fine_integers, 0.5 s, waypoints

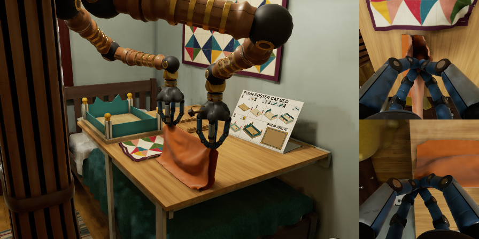R 517 -204 197, 0 0 -100, 71 71 0, 4, tips 0 -10 178, 16 0 179, -1 14 177, -13 -2 180. L 518 133 197, 0 0 -100, 71 71 0, 5, tips 0 10 179, 13 1 179, 0 -15 179, -16 -1 178. Base. Camera -214 -1116 645, 51 81 -29, 85 -53 2
51697,-20389,19653,-12029,-28985,-2,442,0,-970,17815,1638,-43,17854,-110,1432,17730,-1254,-151,17976,51804,13274,19666,-11990,-29034,27,486,0,989,17893,1260,84,17905,-27,-1457,17850,-1611,-123,17819,0,0,0

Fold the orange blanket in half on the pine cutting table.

56170,-20417,16161,-12057,-29024,-31,0,0,1370,16133,-2012,-36,15264,-15,-1789,15386,2567,-35,15068,56304,13303,16222,-12010,-29086,4,0,0,-1586,16129,-2243,4,15185,-3,1982,15316,1885,18,15366,3,0,-3
